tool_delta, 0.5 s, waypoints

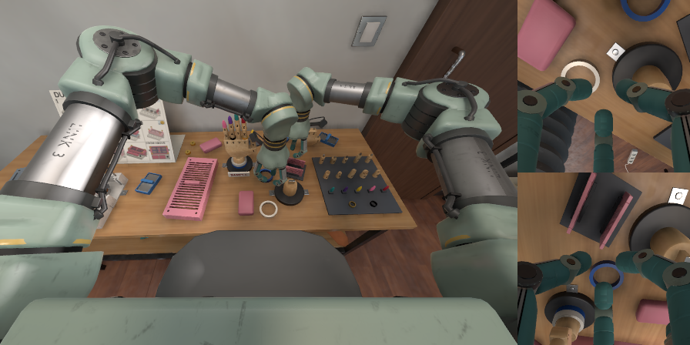R 120 461 458, 0 100 0, -36 0 -93, 26, tips 0 -21 147, 18 10 146, -18 10 146. L 40 462 338, 0 100 -1, 34 1 94, 26, tips 0 21 147, 18 -10 147, -18 -10 146. Base. Head 0 52. Camera 591, 0 79 61, 100 0 0

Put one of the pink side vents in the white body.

R499500500500500500501t500501500i500500500m500500500 L501500500500500500501t500499500i500500500m500500500 B512454515
